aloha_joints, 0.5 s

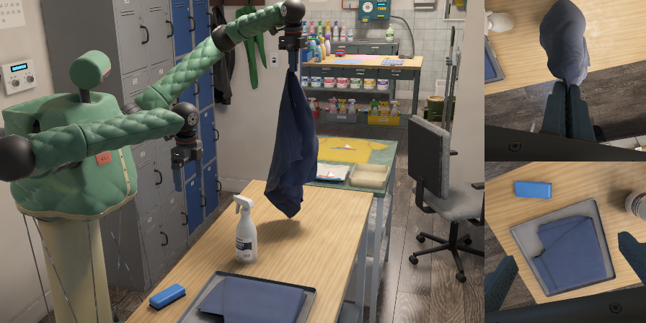R joints 118 49 -102 121 -70 89 -111, 629 -173 1252, 0 0 -100, 0 100 0, 110. L joints 143 44 -120 83 124 -103 13, 767 362 1523, 1 0 -100, 34 94 0, 4. Torso joints 732. Base. Camera 1472 -1411 1861, -44 83 -35, 89 46 -3
[2.494, 0.773, -2.100, 1.452, 2.159, -1.802, 0.229, 0.03, 2.067, 0.861, -1.773, 2.106, -1.213, 1.562, -1.930, 1.00, 0.732, 0.000, 0.000, 0.000]

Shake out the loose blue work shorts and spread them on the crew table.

[2.492, 0.777, -2.103, 1.462, 2.158, -1.796, 0.234, 0.00, 2.030, 0.867, -1.802, 2.131, -1.265, 1.520, -1.918, 1.00, 0.769, 0.000, 0.000, 0.000]
